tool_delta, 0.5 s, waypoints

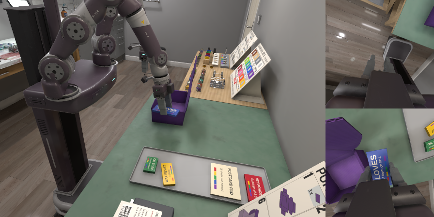R 37 458 772, 20 98 -9, -37 0 -93, 53. L -91 449 1228, 0 100 0, -12 0 -99, 28. Base. Camera 574, 2 51 86, 100 -5 0

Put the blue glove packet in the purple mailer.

R462314501506499476490 L500500500500500500500 B500500500
